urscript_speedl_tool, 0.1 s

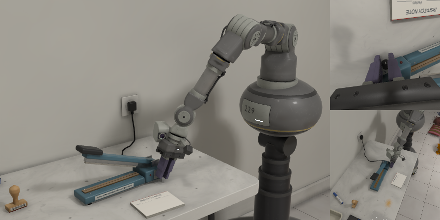R -12 673 1405, -35 93 -11, -72 -34 -60, 18. Camera 706, 0 30 95, 100 0 0

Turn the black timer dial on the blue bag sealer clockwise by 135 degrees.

speedl(in_tool([0.002, 0.018, -0.009, -0.55, 0.00, 0.08]), a=5)
rq_move(254)
